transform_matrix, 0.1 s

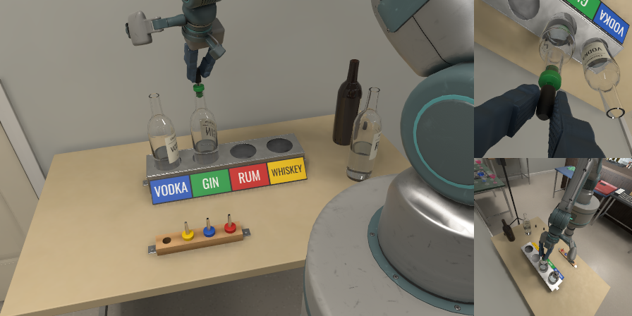R 690 220 322, 39 12 -91, -26 97 2, 17. Base. Camera -203 285 717, 79 -14 -60, -21 -98 -5
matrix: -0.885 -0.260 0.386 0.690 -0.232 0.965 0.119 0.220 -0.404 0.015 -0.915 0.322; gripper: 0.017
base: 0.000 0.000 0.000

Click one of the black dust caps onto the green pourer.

matrix: -0.892 -0.259 0.371 0.687 -0.231 0.966 0.119 0.221 -0.389 0.020 -0.921 0.316; gripper: 0.011
